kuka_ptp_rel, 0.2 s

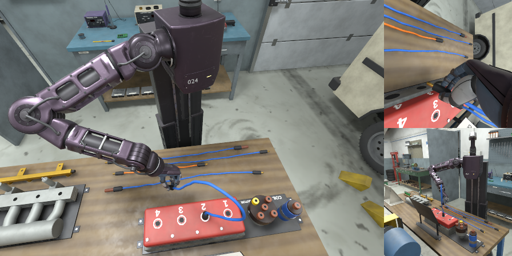R joints 30 79 -72 131 59 -37 -62, 314 -215 186, 47 -13 -87, -25 93 -27, 9, tips 12 27 104, 20 49 105, 5 49 104, -9 36 47, -18 35 43. Torso joints 897. Base. Camera 561 -250 803, -57 28 -77, 44 90 -1

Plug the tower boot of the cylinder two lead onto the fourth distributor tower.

PTP_REL {A1 -0.30, A2 -1.19, A3 0.88, A4 -0.01, A5 -3.29, A6 0.25, A7 3.40}
GRIP(0.0)
SET_thumb({thumb_x -0.8, thumb_y 0.4, thumb_z -0.7})
SET_middle({middle_x 0.2, middle_y 0.1, middle_z -0.9})
